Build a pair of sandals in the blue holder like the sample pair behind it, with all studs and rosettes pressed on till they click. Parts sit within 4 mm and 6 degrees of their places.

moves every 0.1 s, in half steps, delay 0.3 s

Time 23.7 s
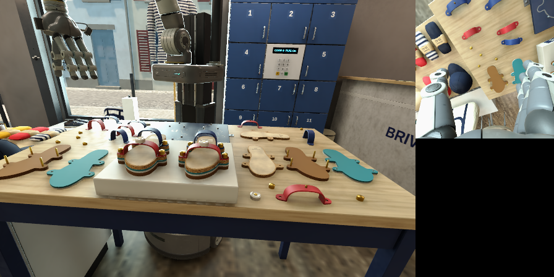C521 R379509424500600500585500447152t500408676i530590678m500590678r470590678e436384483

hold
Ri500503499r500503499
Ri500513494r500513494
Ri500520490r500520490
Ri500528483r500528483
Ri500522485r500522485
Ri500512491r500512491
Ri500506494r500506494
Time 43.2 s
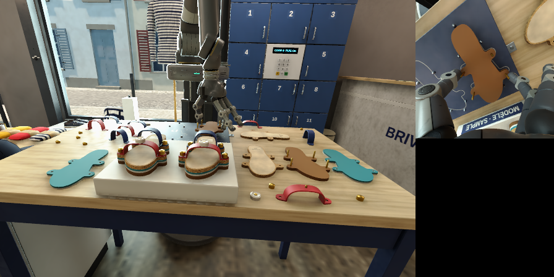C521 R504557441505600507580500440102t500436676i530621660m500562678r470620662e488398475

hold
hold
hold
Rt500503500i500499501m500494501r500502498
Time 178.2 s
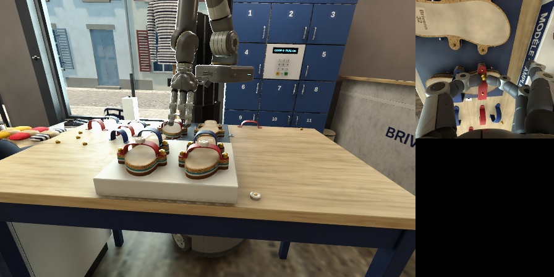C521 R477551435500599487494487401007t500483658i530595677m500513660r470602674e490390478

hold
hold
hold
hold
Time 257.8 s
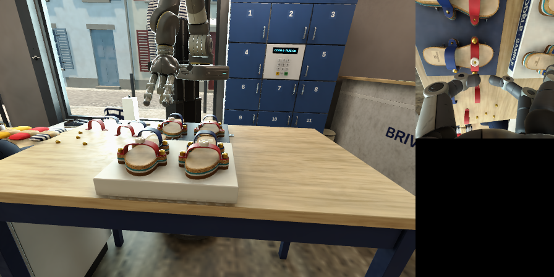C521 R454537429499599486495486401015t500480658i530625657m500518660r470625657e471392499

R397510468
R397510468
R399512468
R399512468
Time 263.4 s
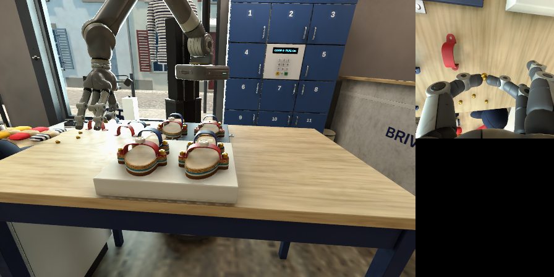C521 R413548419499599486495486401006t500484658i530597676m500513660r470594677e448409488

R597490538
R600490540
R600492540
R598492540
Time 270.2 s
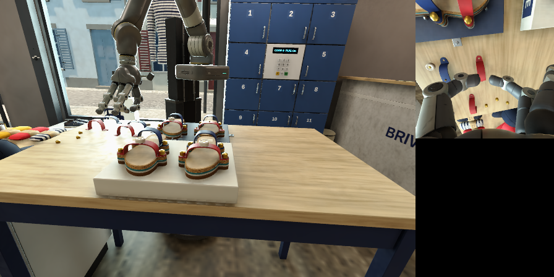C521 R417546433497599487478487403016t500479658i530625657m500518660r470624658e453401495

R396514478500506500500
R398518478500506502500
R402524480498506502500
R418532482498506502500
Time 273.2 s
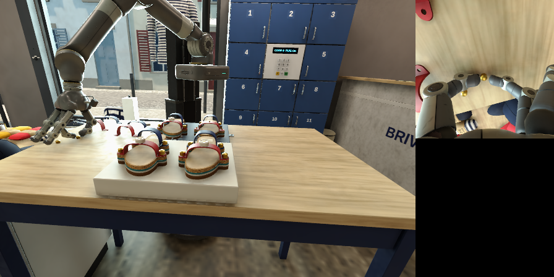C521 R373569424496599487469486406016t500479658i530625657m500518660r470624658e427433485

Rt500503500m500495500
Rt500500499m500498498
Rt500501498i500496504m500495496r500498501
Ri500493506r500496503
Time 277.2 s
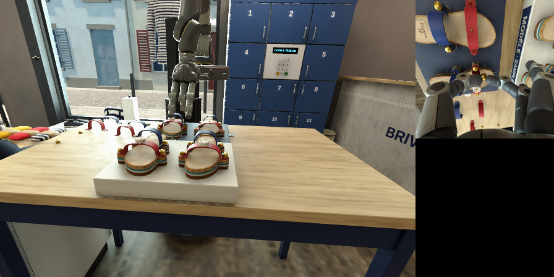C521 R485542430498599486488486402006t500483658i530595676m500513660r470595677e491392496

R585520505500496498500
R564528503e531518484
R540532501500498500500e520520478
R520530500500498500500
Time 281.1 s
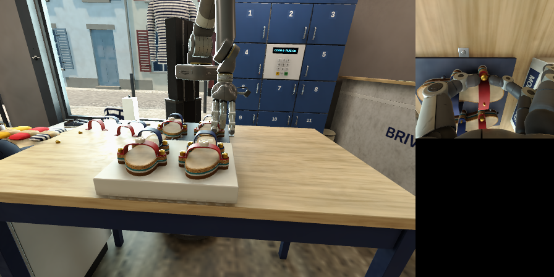C521 R515558432499599486493486401016t500479658i530622659m500518661r470624658e508402486

R494460500r500502498
R484448499
R469446494
R453454492r500503497
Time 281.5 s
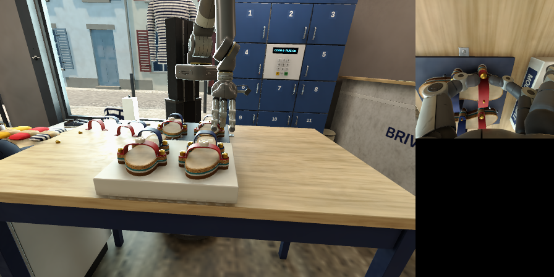C521 R515555432499599486493486401016t500479658i530625657m500518661r470622659e507399490

R437466491
R425476490
R413486489
R403494486
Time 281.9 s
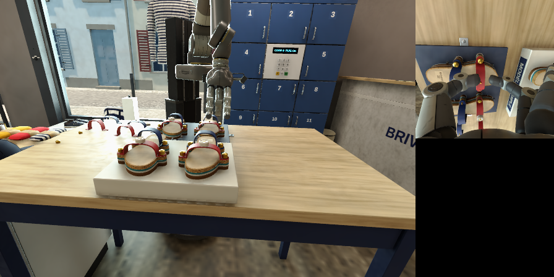C521 R507544431499599486493486401016t500479658i530625657m500518661r470623659e499393496

R398500484
R396504484
R397508486
R397508486
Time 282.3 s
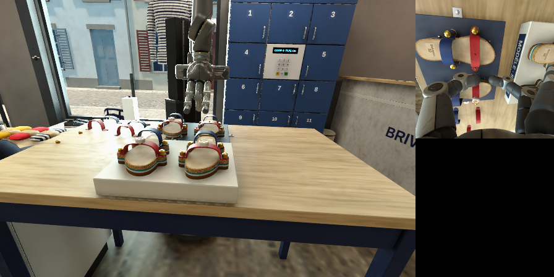C521 R487541429499599486493486401016t500479658i530625657m500518661r470622659e487393495

R397508486
R397506486
R397508486
R396508484
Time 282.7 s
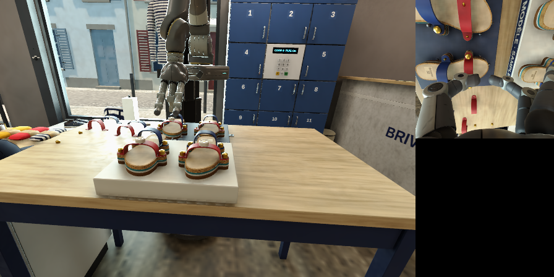C521 R464543425499599486494486401016t500479658i530625657m500518661r470622659e474396493

R396508484
R397506486
R397506486
R397508486498498502500
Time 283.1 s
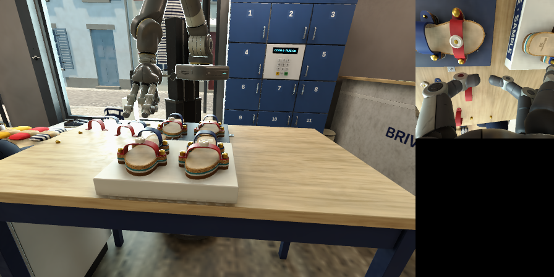C521 R440544422500599486493486401016t500479658i530625657m500518661r470622659e462401490

R399508486
R399506486
R397506486
R397508486
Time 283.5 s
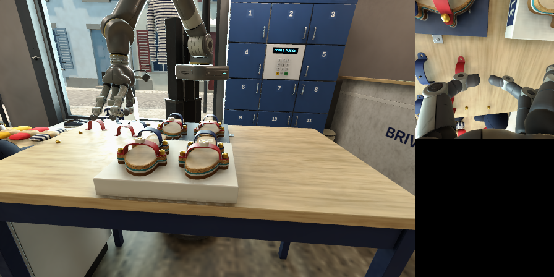C521 R417546419499599486495486401016t500479658i530625657m500518661r470622659e449408489

R396510484
R398510484
R399514486
R401520488
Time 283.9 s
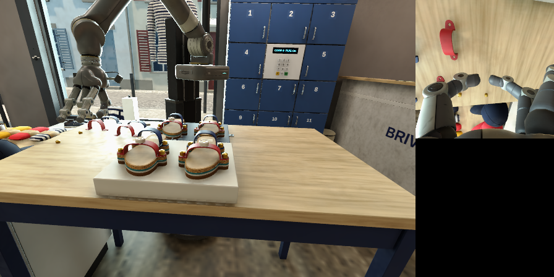C521 R394548415499599486495486401016t500479658i530625657m500518661r470622659e437418487

R413528489
R431532489
R455536494
R478536496
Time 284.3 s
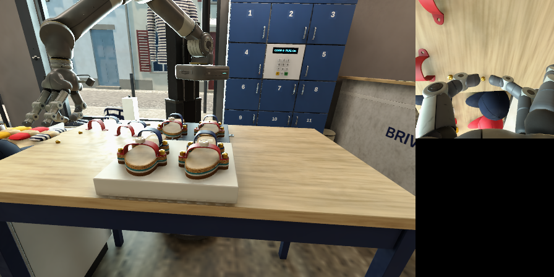C521 R371552412499599486494486401016t500479658i530625657m500518661r470622659e426434485

R494528498
R500512500
hold
R500498500500500500500
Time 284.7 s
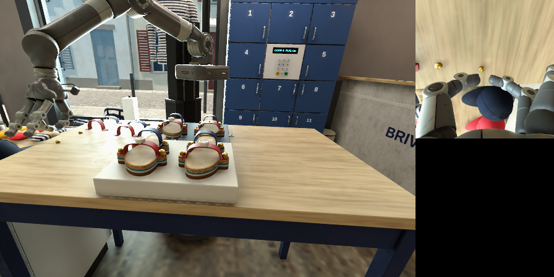C521 R363560411499599486495486401016t500479658i530625657m500518661r470622659e422443483

R500500500
hold
hold
hold
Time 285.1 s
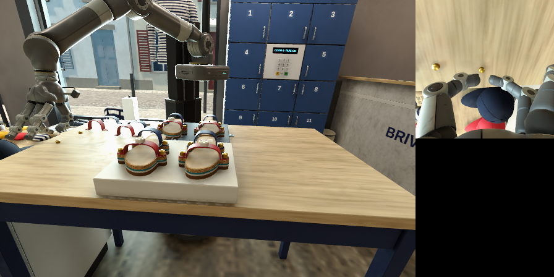C521 R363560411499599486494486401016t500479658i530625657m500518661r470622659e422443483

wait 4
R500514500
R500528502
R500534502
R498530500
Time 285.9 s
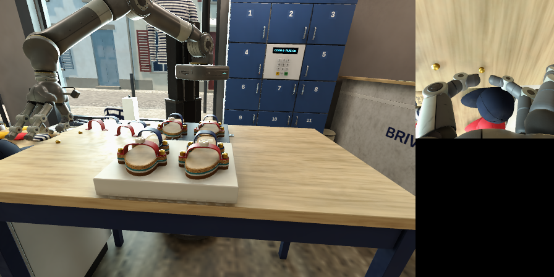C521 R363561411499599486494486401016t500479658i530625657m500518661r470622659e422444483

R500522500
R500512500
R500504500
hold
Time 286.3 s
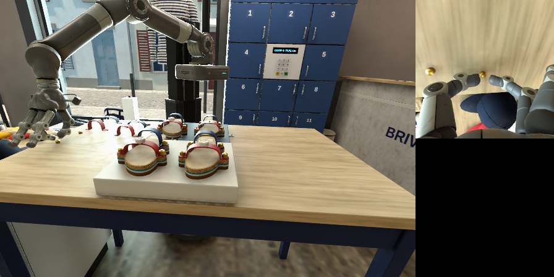C521 R363568411499599486494486401016t500479658i530625657m500518661r470622659e421448482

Rt500504500m500495500r500503498
Rt500505500
Rt500505500m500494500
Rt500504500m500494500
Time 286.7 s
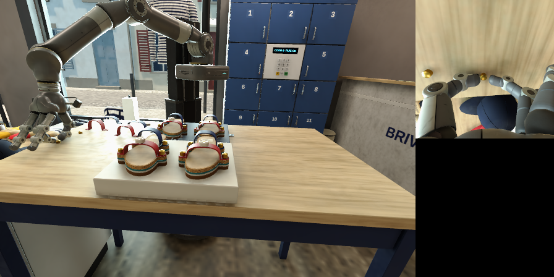C521 R363569411499599486494486401016t500479658i530625657m500518661r470622659e421449482

Rt500504500m500494500
Rt500500499i500499501m500497498r500500501
Rt500502497i500495505m500493495r500495505
Rt500505496i500493506m500490493r500493506
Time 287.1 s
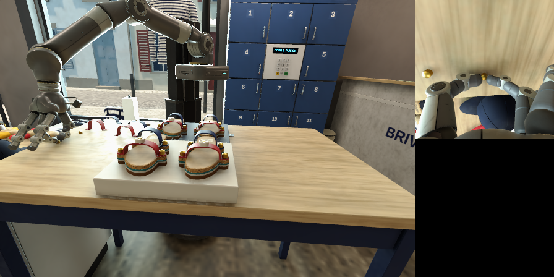C521 R363569411499599486494486401007t500483658i530625657m500513662r470624657e421449482

Ri500493506r500491508
Rt500507497i500492506m500489494r500490507
Ri500492506r500493505
Ri500492506r500494504
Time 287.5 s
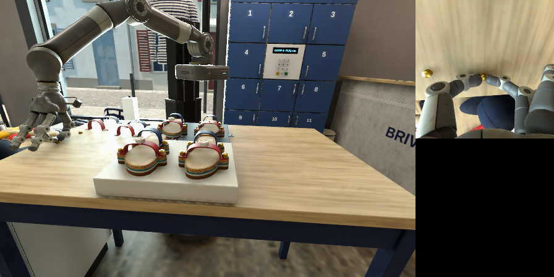C521 R363569411499599486494486401007t500482658i530620661m500512661r470619662e421449482

Ri500492505r500492505
Ri500493505
R500494500
R502484500i500496502r500495503
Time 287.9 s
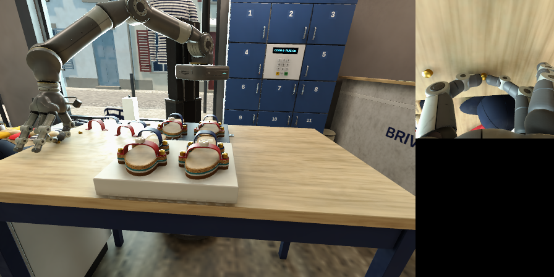C521 R363569411499599486494486401006t500483658i530611668m500512661r470610669e421449482

R506466502i500501499
R512450503
R524444504t500507496i500498501
R539448507
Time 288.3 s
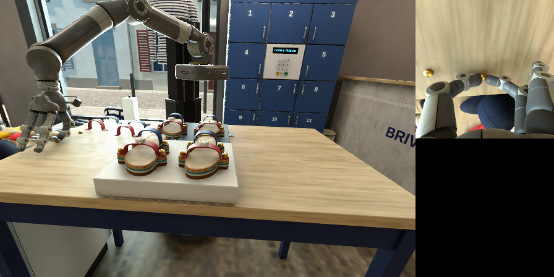C521 R363566411499599486494486401006t500483658i530604673m500512661r470602673e422445483

R557454510
R571460512e533432515
R581468516i500498501m500490494
R592476519
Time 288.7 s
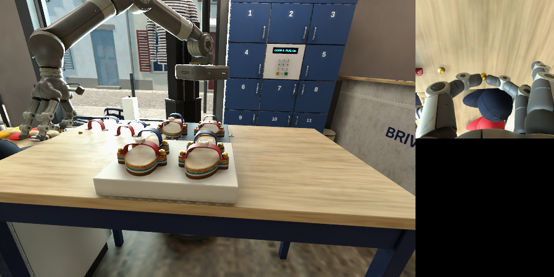C521 R370555412499599486494486401006t500483658i530603673m500512661r470600674e428432485

R598484518
R600488518i500498501
R600490518
R600492520
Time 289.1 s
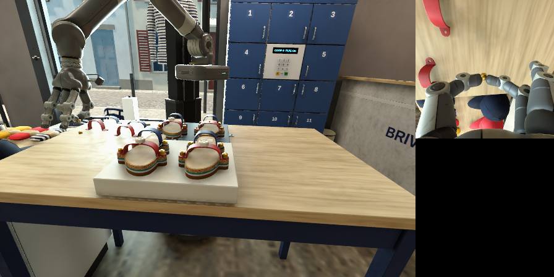C521 R392548416499599485494485401006t500483658i530601674m500512661r470600674e437417488

R602492520
R600492518
R600492518
R600492518502502498500
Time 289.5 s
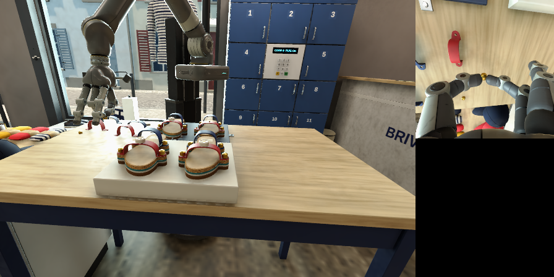C521 R411546420499599486494485401006t500483658i530600675m500512661r470600674e449406490

R600492518
R602492518
R602492520
R600492520
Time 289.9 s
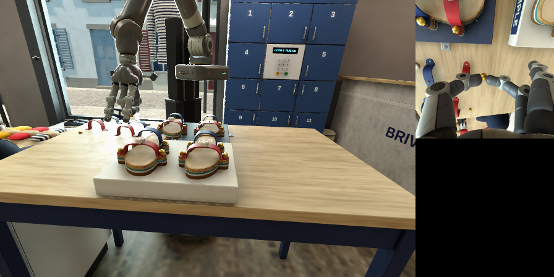C521 R434544424499599486493486401006t500483658i530600675m500512661r470600674e461399492

R600492518
R600496518
R600500518
R596506518
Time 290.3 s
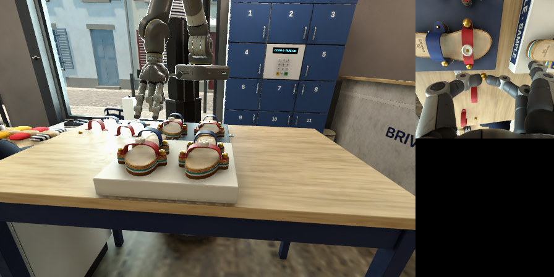C521 R456543429499599486493486401006t500483658i530600675m500512661r470600674e474394495

R583514515
R565524513
R539530507
R518530503
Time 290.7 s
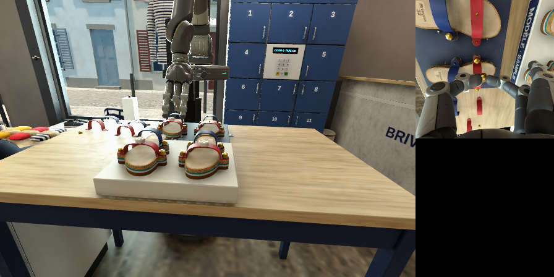C521 R478543433499599486493486401006t500483658i530600675m500512661r470600674e486392496

R506518502500500500500
hold
hold
R500500500
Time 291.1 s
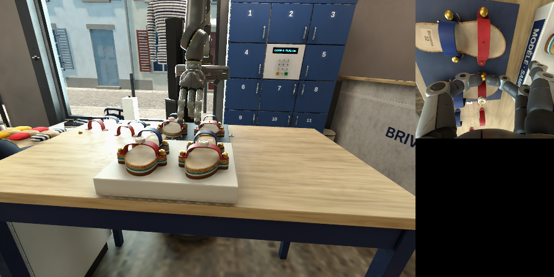C521 R486550434499599487493487401006t500483658i530600675m500512661r470600674e489395492

hold
hold
hold
hold
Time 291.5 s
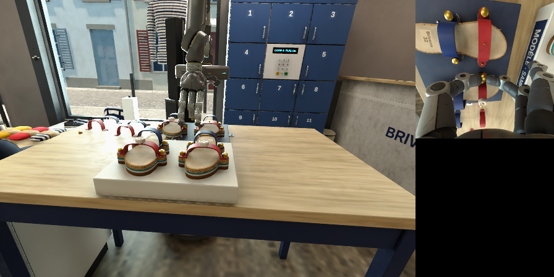C521 R486550434499599486493486401006t500483658i530600675m500512661r470600674e489395492

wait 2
R514518501
R524534500
R520532500
R508522501
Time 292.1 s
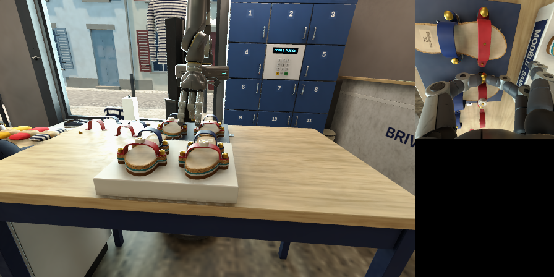C521 R487551434499599486493486401006t500483658i530600675m500512661r470600674e490396491

R500516502
R500514500
hold
hold
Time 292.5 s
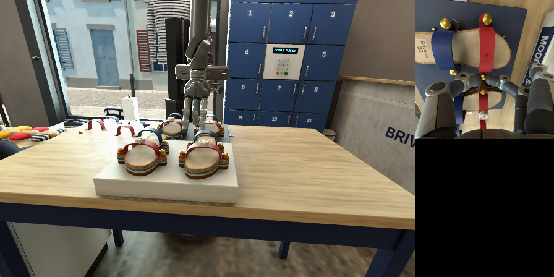C521 R489557434499599486493486401006t500483658i530600675m500512661r470600674e492399486

hold
hold
Rt500504498m500495498
Rt500501500m500499500
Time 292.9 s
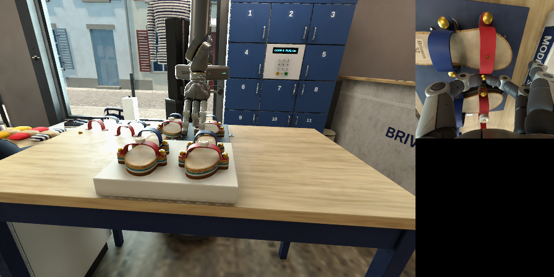C521 R489558434499599486493486401006t500483658i530600675m500512661r470600674e491400486

Rt500498500m500502500
Rt500497500m500503500
Rt500495500m500505500
Rt500497500i500511493m500505500r500511493
Ri500515490m500503499r500517488
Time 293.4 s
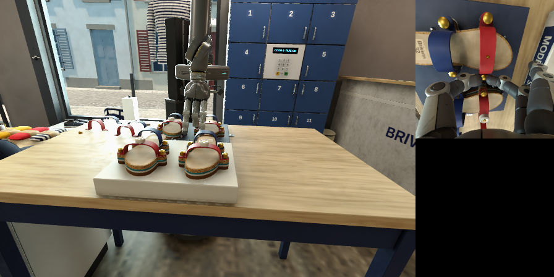C521 R489558434499599486493486401007t500482658i530600675m500513661r470600674e491400486

Ri500520487r500518487
Ri500515489r500514489
Ri500510492r500509493
Rt500501500i500505495
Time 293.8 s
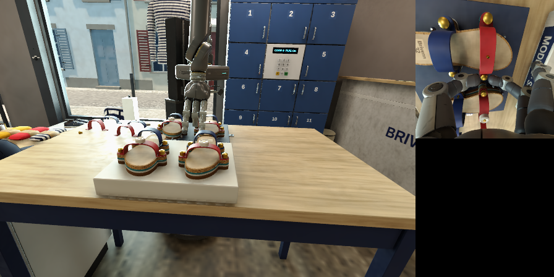C521 R489558434499599486493486401016t500479658i530610668m500518660r470612667e491400486

Ri500503497r500503498
hold
hold
R500482500
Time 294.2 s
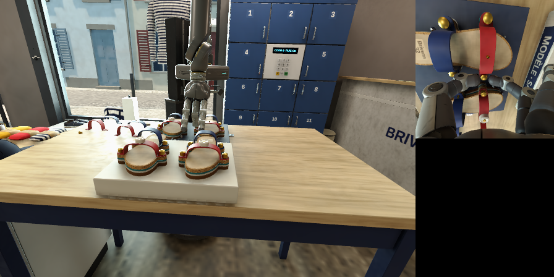C521 R489558434499599486493486401016t500479658i530623658m500518660r470624658e491400486

R498464500500498500500i500501500
R488452501500494500500
R476446502500492500500
R460452501500492500500
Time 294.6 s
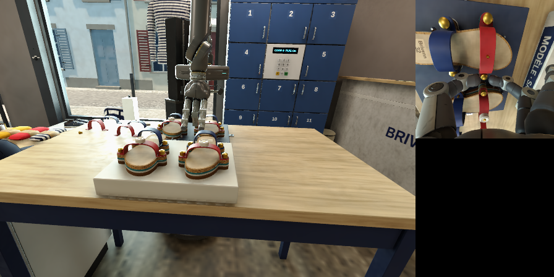C521 R489555434499599486494486401015t500480658i530624657m500518660r470624657e491398489

R444462500500490500500
R428474502500488500500
R412482501502486500500
R402492502502484500500
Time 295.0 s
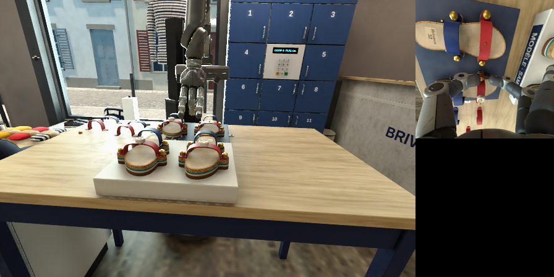C521 R483545435500599486500486401015t500480658i530625657m500518660r470624657e485392497

R396500502500482500500
R394506502500482500500
R394510502500480500500
R394510502500480500500e418520507
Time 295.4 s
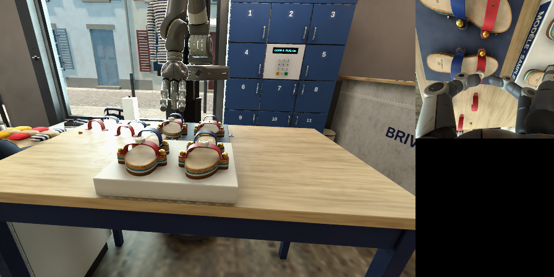C521 R460541435502599486514486402015t500480658i530625657m500518660r470624657e471392500

R394510504500480500500e420524508
R392510505500480500500
R394510502500480500500
R394510500498480500500r500500499
